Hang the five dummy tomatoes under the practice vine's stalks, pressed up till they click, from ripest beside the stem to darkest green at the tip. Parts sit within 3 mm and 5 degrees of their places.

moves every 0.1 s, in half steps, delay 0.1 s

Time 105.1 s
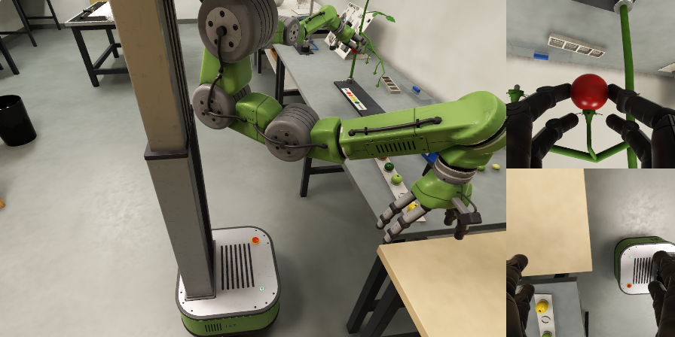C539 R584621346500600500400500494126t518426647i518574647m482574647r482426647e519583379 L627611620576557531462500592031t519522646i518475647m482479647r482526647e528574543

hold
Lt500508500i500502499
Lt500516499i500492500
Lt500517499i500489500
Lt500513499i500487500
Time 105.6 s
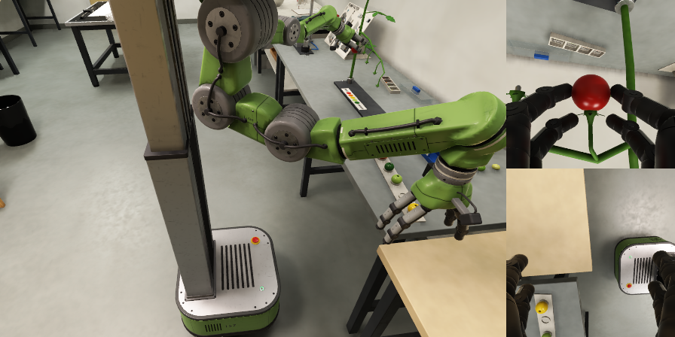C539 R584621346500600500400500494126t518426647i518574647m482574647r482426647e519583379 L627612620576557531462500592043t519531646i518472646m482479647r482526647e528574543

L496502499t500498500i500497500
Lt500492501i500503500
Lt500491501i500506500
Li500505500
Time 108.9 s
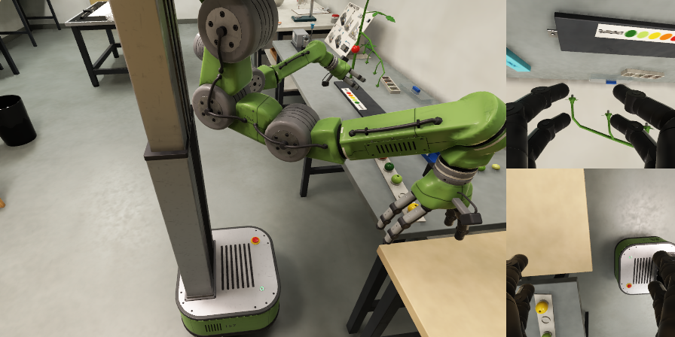C539 R585621346500600500400500494126t518426647i518574647m482574647r482426647e519583379 L610628549581555521477497597045t519531646i518469647m482470647r482531647e493603497

L503526392500514498500
L501528392500512498500
L501526394502512498500
L496524395503512497500
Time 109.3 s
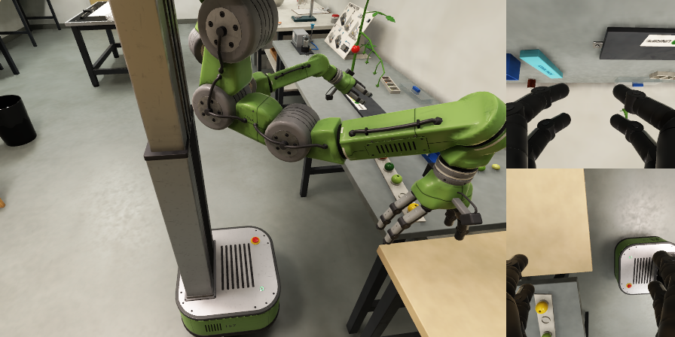C539 R585621346500600500400500494126t518426647i518574647m482574647r482426647e519583379 L611633526583554515485496599045t519531646i518469647m482470647r482531647e486605492

L495524392501512496500
L493526392500512498500
L492526394500510498500
L492524394500510498500
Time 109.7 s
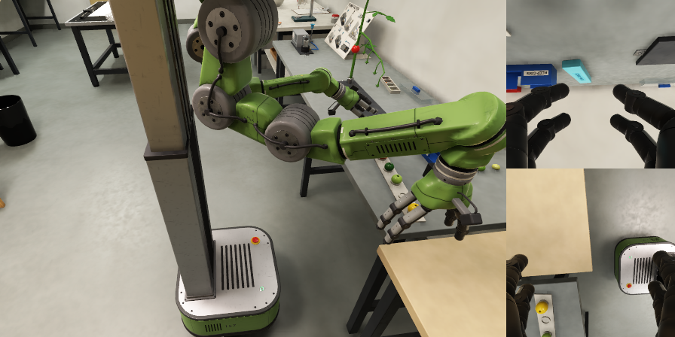C539 R585621346500600500400500494126t518426647i518574647m482574647r482426647e519583379 L611639504585553509493494600045t519531646i518469647m482470647r482531647e481606491

L491524394500510498500
L492524398500508500500
L492522406500506500500
L494518423
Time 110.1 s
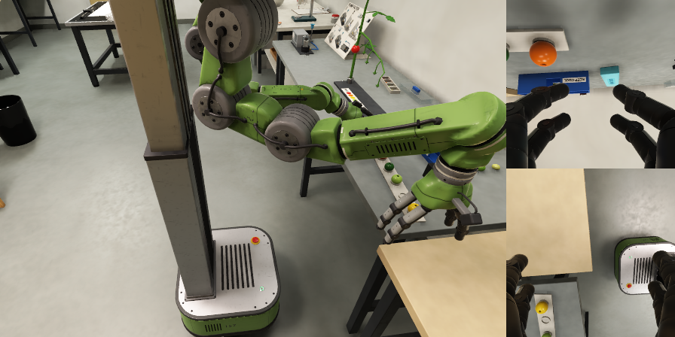C539 R585621346500600500400500494126t518426647i518574647m482574647r482426647e519583379 L610644481585552505498493600045t519531646i518469647m482470647r482531647e480607492

L495514439
L494508460
L495504474
hold
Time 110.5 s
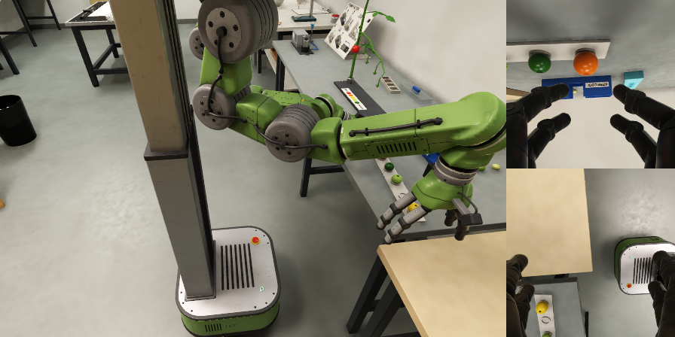C539 R585621346500600500400500494126t518426647i518574647m482574647r482426647e519583379 L609647468586552504499493600045t519531646i518469647m482470647r482531647e483608491

hold
hold
hold
hold
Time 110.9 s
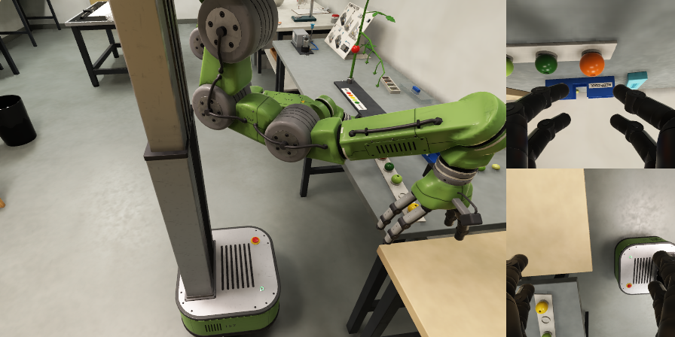C539 R585621346500600500400500494126t518426647i518574647m482574647r482426647e519583379 L609648467586552504500493600045t519531646i518469647m482470647r482531647e483608491

L499502504
hold
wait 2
L504504501
L514514503
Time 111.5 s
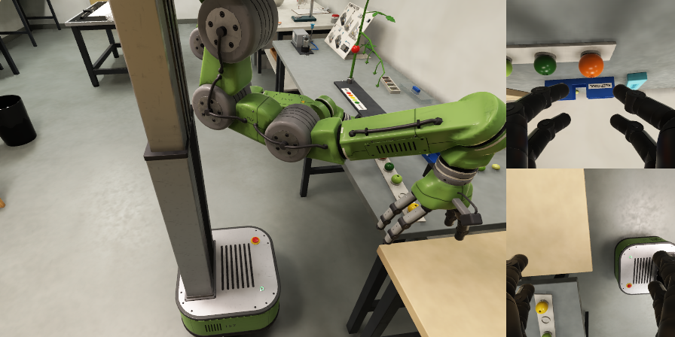C539 R585621346500600500400500494126t518426647i518574647m482574647r482426647e519583379 L609648467586552504500493600045t519531646i518469647m482470647r482531647e483608491

L528526504
L538536504
L540540503
L536536504500500498500
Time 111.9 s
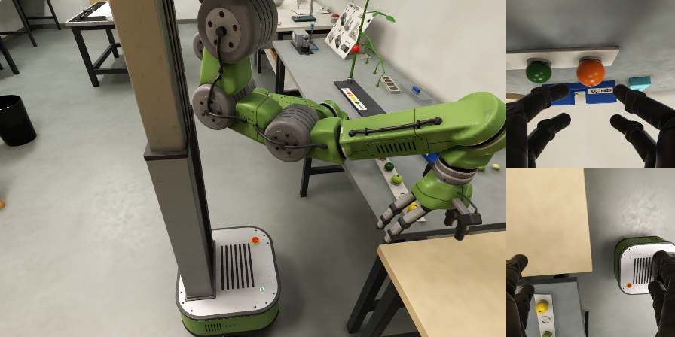C539 R584621346500600500400500494126t518426647i518574647m482574647r482426647e519583379 L614653467586552504500493600045t519531646i518469647m482470647r482531647e488609489

L524524503
L512514503
L504506501
hold
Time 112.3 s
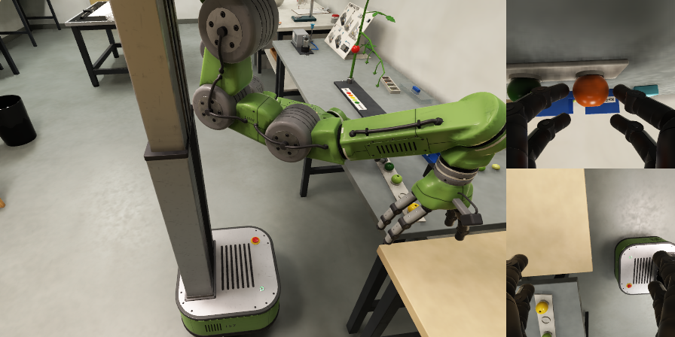C539 R585621346500600500400500494126t518426647i518574647m482574647r482426647e519583379 L620659468586551504500493600045t519531646i518469647m482470647r482531647e494610488

hold
hold
L494498501
L490496500
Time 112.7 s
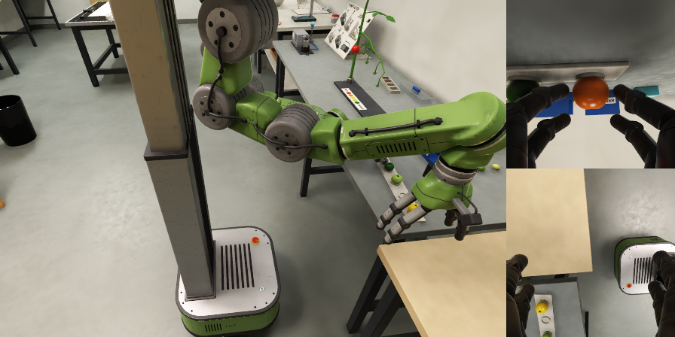C539 R585621346500600500400500494126t518426647i518574647m482574647r482426647e519583379 L621660468586551504500493600045t519531646i518469647m482470647r482531647e495610488

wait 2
L498498502
hold
Lt500498500i500503500m500503500r500497500
L498498502t500492500i500508500m500509500r500492500
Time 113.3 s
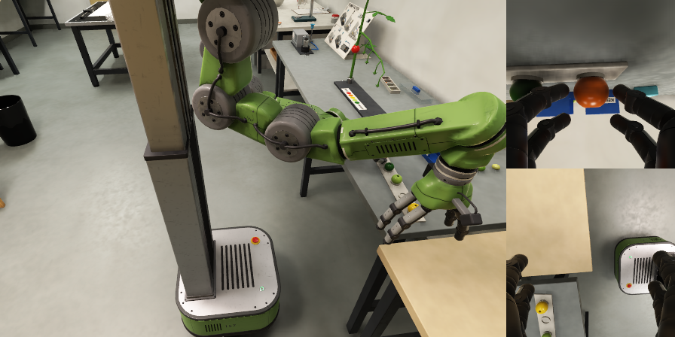C539 R585621346500600500400500494126t518426647i518574647m482574647r482426647e519583379 L619659468586551504500493600045t519531646i518469647m482470647r482531647e494610488

Lt500489500i500512500m500512500r500488500
Lt500489500i500512500m500513500r500488500
L498498502t500499500i500503500m500502500r500498500
Lt500489496i500517494m500514494r500487495
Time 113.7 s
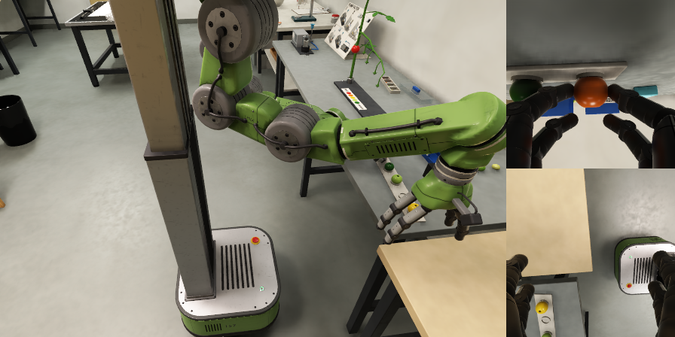C539 R585621346500600500400500494126t518426647i518574647m482574647r482426647e519583379 L619659468586551504500493600032t519524647i518476647m482480647r482521647e494610488

Lt500478490i500533484m500527485r500473486
Lt500470485i500542476m500536477r500464478
Lm500525484r500475484
Lt499469485i500544476m500524486r500476486
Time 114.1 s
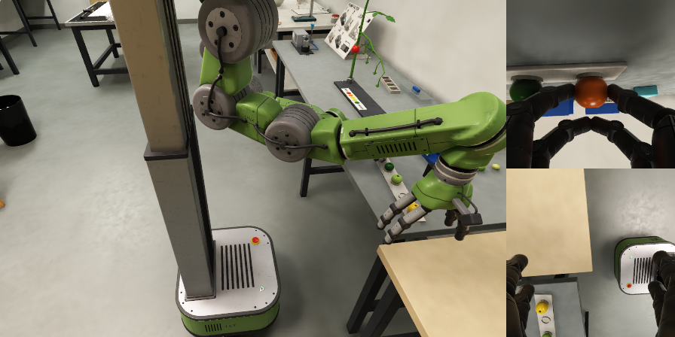C539 R585621346500600500400500494126t518426647i518574647m482574647r482426647e519583379 L619659468586551504500493600029t519522646i518477646m482496640r482506640e494610488

Lm500523487
hold
hold
hold
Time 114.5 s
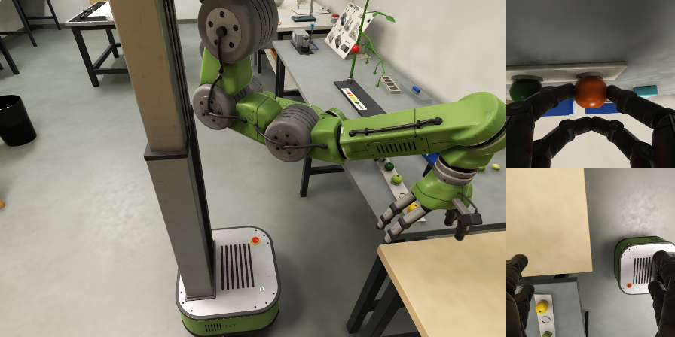C539 R585621346500600500400500494126t518426647i518574647m482574647r482426647e519583379 L619659468586551504500493600028t518522646i518477647m482496640r482506641e494610488

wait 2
Li500544475m500485506r500515505
hold
Lm500485505
Lr500513502
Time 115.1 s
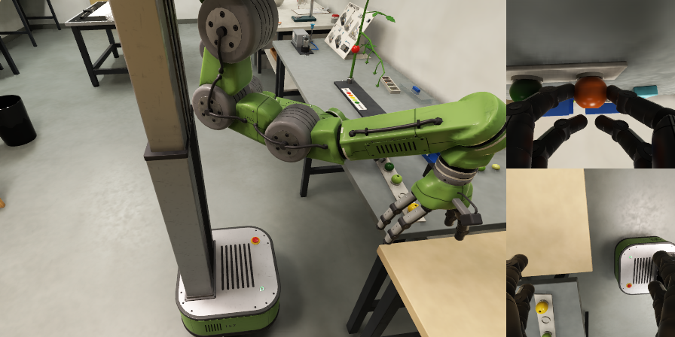C539 R585621346500600500400500494126t518426647i518574647m482574647r482426647e519583379 L619659468586551504500493600028t518522646i518477647m482486645r482516645e494610488

Lr500508501
hold
hold
hold
hold
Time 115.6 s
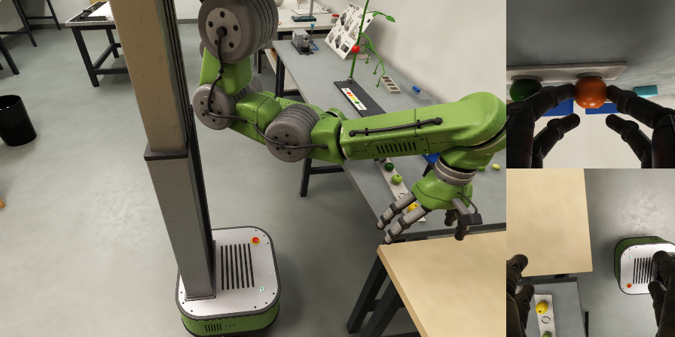C539 R585621346500600500400500494126t518426647i518574647m482574647r482426647e519583379 L619659468586551504500493600028t518522646i518477647m482481646r482526646e494610488

L498488502
L497472503
L498448510
L496430520
L495422544
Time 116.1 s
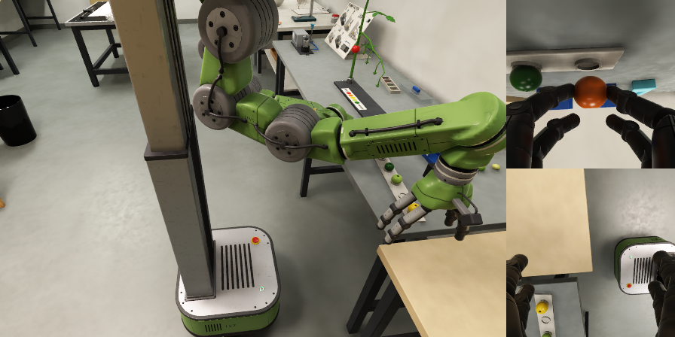C539 R585621346500600500400500494126t518426647i518574647m482574647r482426647e519583379 L619654468586551504500493600028t518522646i518477647m482481646r482526646e492609488

L492424572500498500500
L492440594500496500500
L491460607498494500500
L490474612498494500500
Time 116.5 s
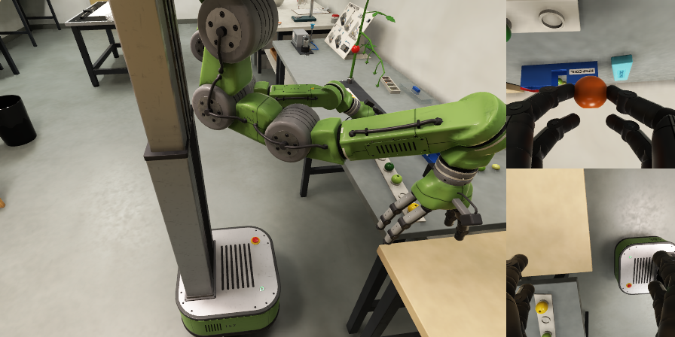C539 R584621346500600500400500494126t518426647i518574647m482574647r482426647e519582379 L618639481586551504499493600028t518522646i518477647m482481646r482526646e488606490

L489478614500494500500
L489480614500494500500
L489480614500494500500
L489480614500494500500
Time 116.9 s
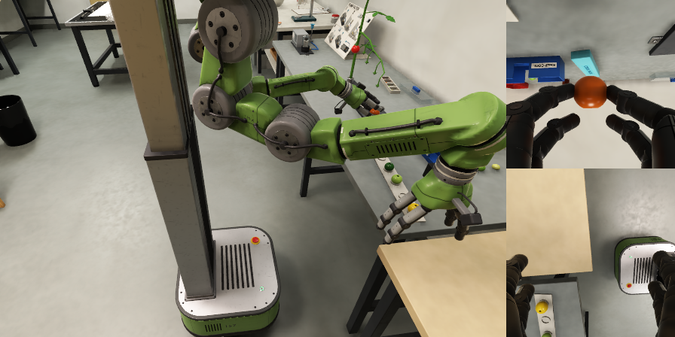C539 R585621346500600500400500494126t518426647i518574647m482574647r482426647e519583379 L616634505585551507495494600028t518522646i518477647m482481646r482526646e486605492

L489482614498494500500
L488482612498492500500
L488480612500492500500
L487480614500494500500
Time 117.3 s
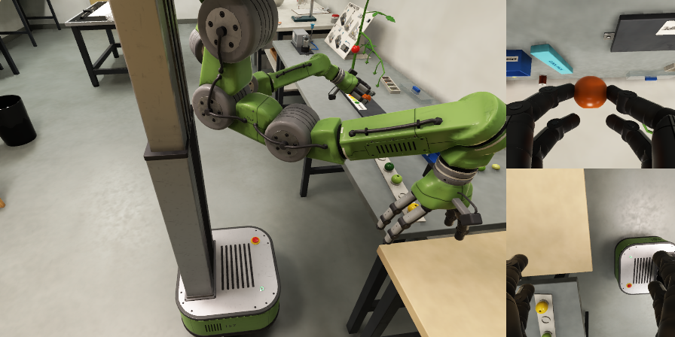C539 R585621346500600500400500494126t518426647i518574647m482574647r482426647e519583379 L614630529585551509492496600028t518522646i518477647m482481646r482526646e489604494

L489480614500494500500
L489482614500494500500
L490480612500494500500
L488480612498494500500
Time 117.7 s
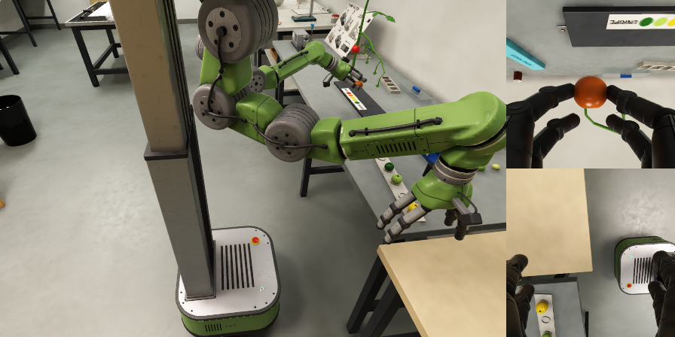C539 R585621346500600500400500494126t518426647i518574647m482574647r482426647e519583379 L612627552585551512488496599028t518522646i518477647m482481646r482526646e496603501

L487480614498494500500
L490480612500494500500
L494478611
L511480609500496502500
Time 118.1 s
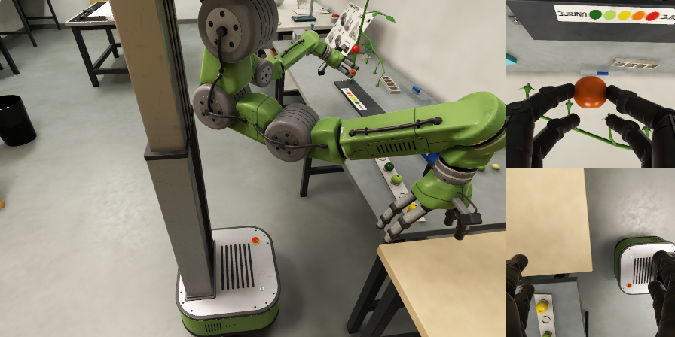C539 R585621346500600500400500494126t518426647i518574647m482574647r482426647e519583379 L610623576585551515485497599028t518522646i518477647m482481646r482526646e503600512

L531480603
L556482582
L573488559
L574490535
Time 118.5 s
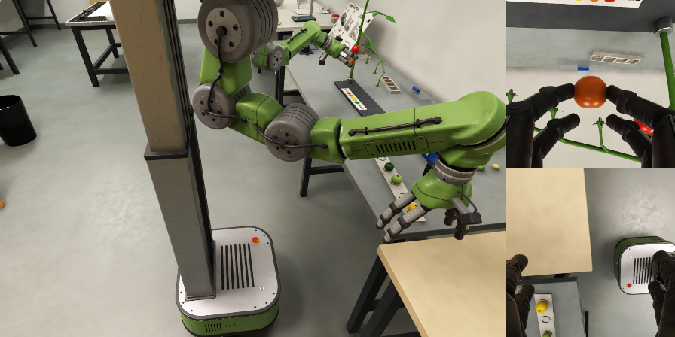C539 R584621347500600500400500494126t518426647i518574647m482574647r482426647e519583379 L617619597584551515484498599028t518522646i518477647m482481646r482526646e514591529

L562492516
L542494503502498500500
L527494500
hold
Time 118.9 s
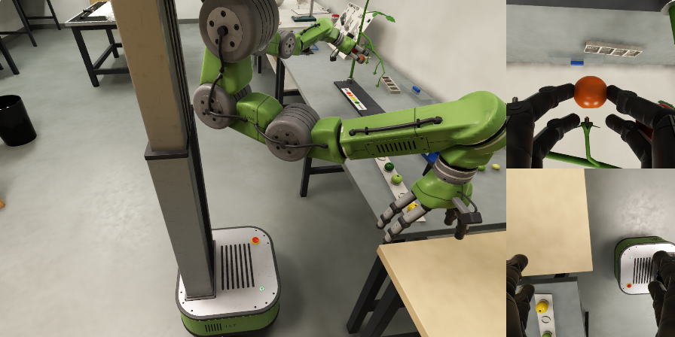C539 R585621347500600500400500494126t518426647i518574647m482574647r482426647e519583379 L630618603584552516483497599028t518522646i518477647m482481646r482525646e524583536

hold
L498500498
hold
hold
